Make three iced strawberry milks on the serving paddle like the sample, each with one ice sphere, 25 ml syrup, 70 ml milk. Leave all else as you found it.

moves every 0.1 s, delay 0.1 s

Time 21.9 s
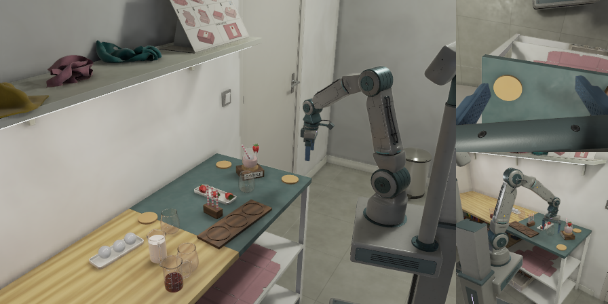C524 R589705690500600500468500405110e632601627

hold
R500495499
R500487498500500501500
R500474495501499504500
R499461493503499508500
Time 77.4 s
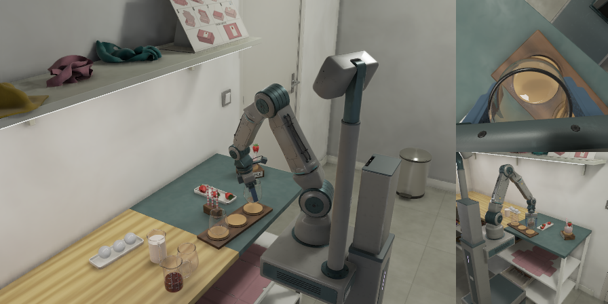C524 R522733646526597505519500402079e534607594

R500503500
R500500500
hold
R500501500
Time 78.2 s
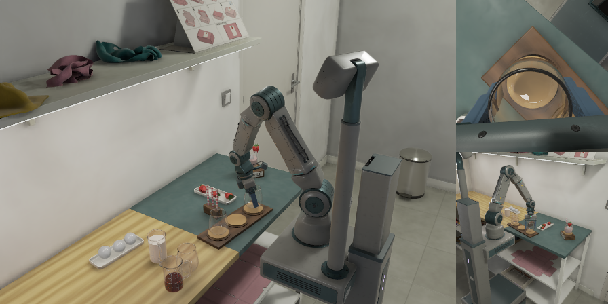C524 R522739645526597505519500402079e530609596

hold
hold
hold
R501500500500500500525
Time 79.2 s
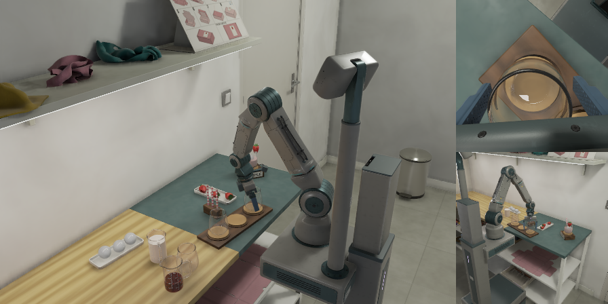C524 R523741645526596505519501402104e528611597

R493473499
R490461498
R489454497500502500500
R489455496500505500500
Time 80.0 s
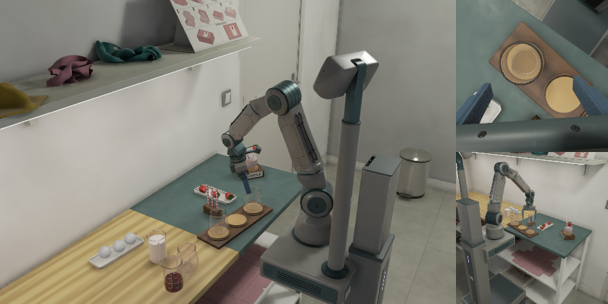C524 R513717639526597502507500400104e543602587

R467499455500516500500
R467499455500517500500
R467500455499517500500e489503485
R467500455499516501500e487504485
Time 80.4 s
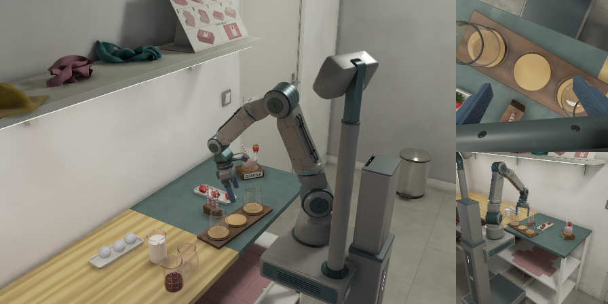C524 R500716620526596497485501401104e540602581

R467501455500516500500e488505485
R467500456500516500500e488505487
R467501456499516500500e487506487
R466501455499516501500
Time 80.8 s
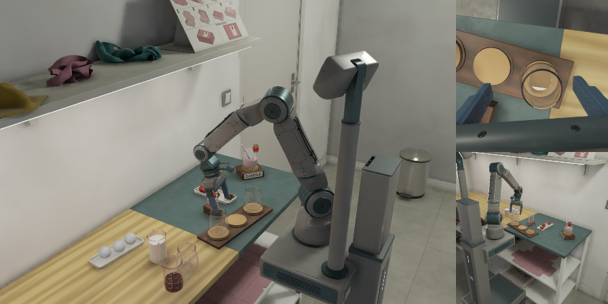C524 R487716601525596491462501407104e535605575

R466502455500516501500
R466502455500517500500
R467502456500517500500
R467503456500516500500
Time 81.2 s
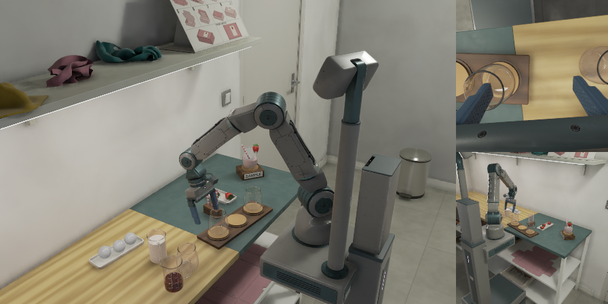C524 R473717581522597486441501419104e529608569

R467503457499514501500
R468503458499511501500e484513481
R473502465500507501500
R481502474
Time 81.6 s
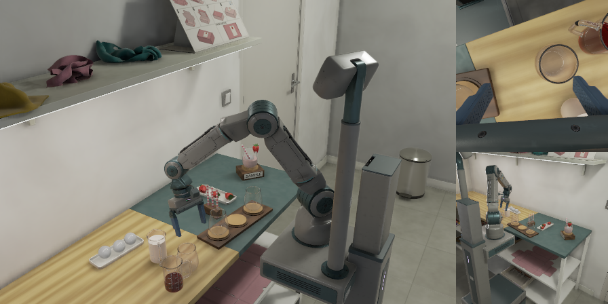C524 R460718563518597481426501433104e523612561

R489501486
R496500495
hold
hold
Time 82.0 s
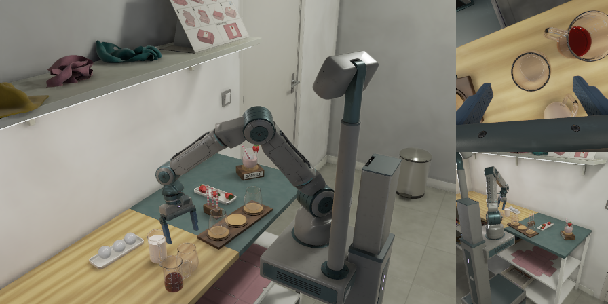C524 R455719556517597481424501434104e520615558

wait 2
R500500501
hold
R500501501
R501500501
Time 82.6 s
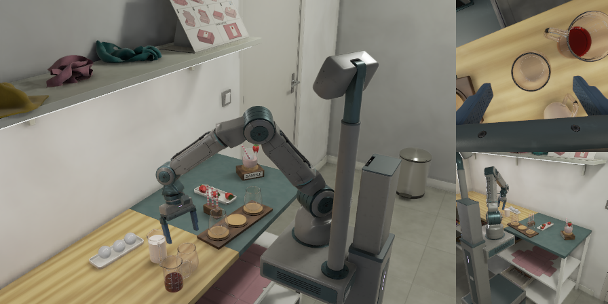C524 R455719556517597481425500434104e520615558

R501500501
hold
R500502500
R500509500
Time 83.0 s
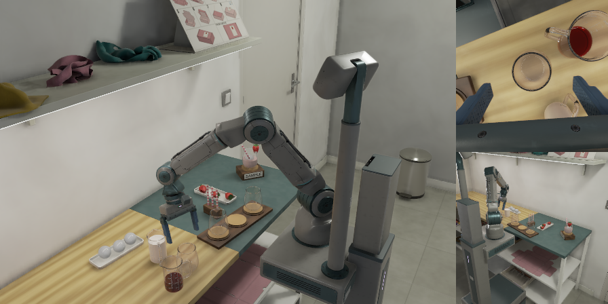C524 R455719556517597481425500434104e520615558

R501519499
R502534499
R503545497499501500500
R505549496
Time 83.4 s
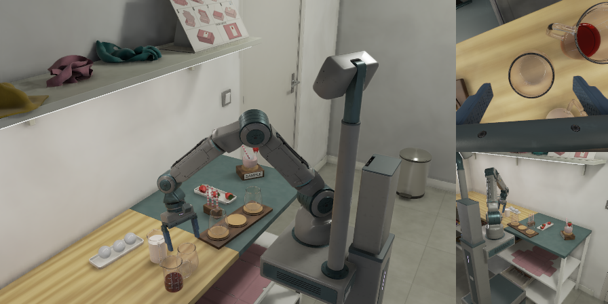C524 R456729556517597481424501435104e517617557

R505544495
R505532495
R503520496
R502509498
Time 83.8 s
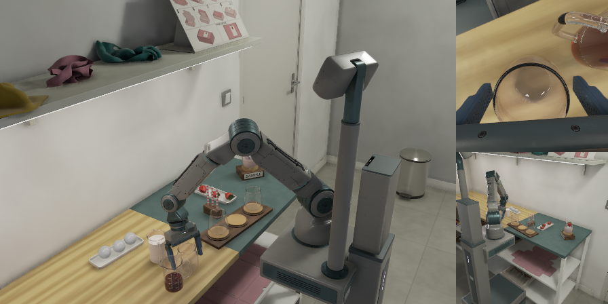C524 R458745554517597480424500435104e509624556

R501503499
hold
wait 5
R500500500500500500470
hold
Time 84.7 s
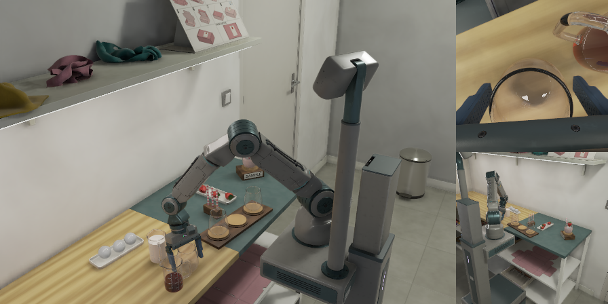C524 R458747553517597480424500435104e509625556

hold
hold
R500498500
R502490500
R506481502
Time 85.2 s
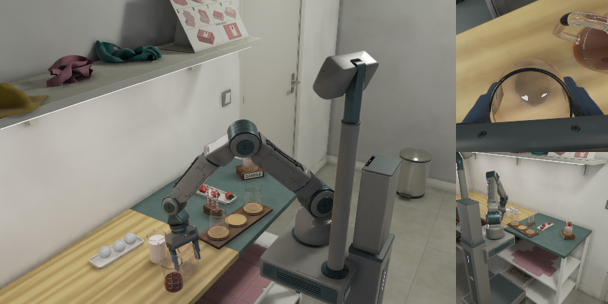C524 R458747553517597480424500435079e509625556

R519473506
R531469510
R542470513e538470506
R547474516
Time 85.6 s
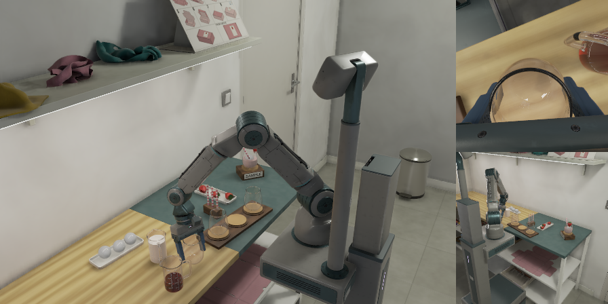C524 R465737555517597480424500435079e517617558

R548480519
R547484525
R545487531
R542490535
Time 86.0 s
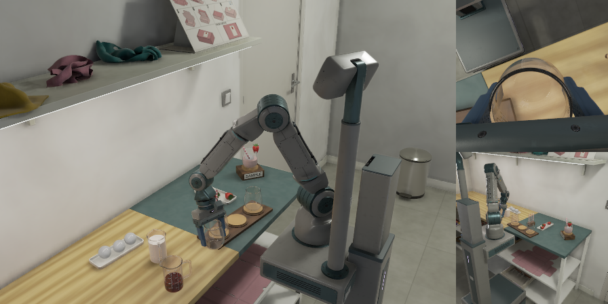C524 R484728564516597480424500435079e534606564

R539493539
R536496542
R534498545
R531500547
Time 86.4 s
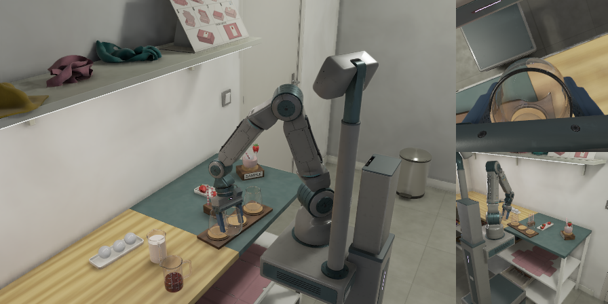C524 R500724580517597480424500435079e545601572

R527501549
R521503551
R510505553
R497508553501499500500e468512512
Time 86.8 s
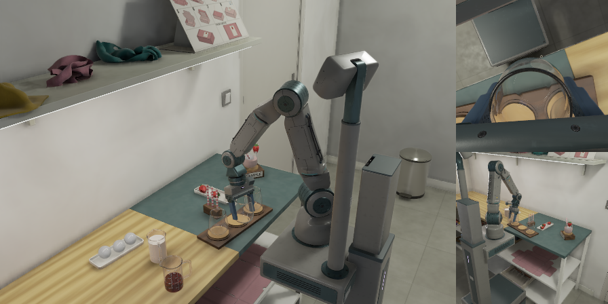C524 R511725600517596480424500435079e547600578

R484513548
R479518538
R483521524
R492519511
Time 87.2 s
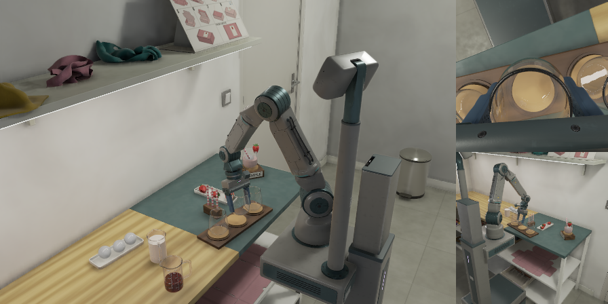C524 R506730619517596480425500434079e531607584

R497511503
hold
hold
hold
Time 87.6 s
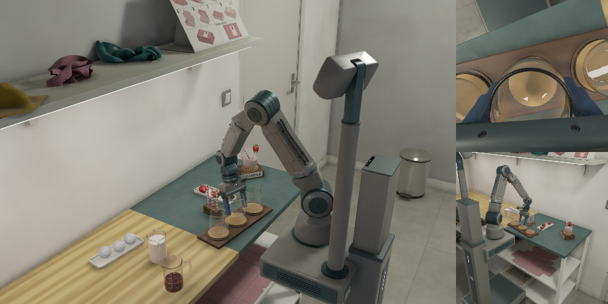C524 R504735622517597481425500434079e525610586

R500506500
R500512500
R499514500
R500511500
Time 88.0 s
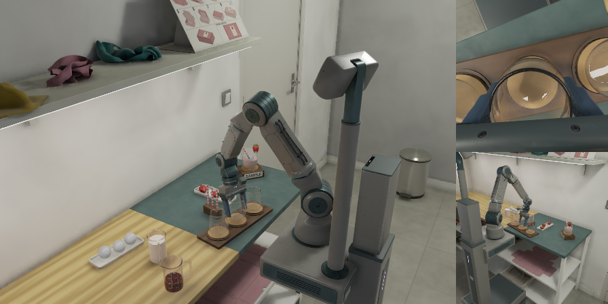C524 R504738622517597481425500434079e524611587

R500506501
hold
hold
hold
R500501500500500500525
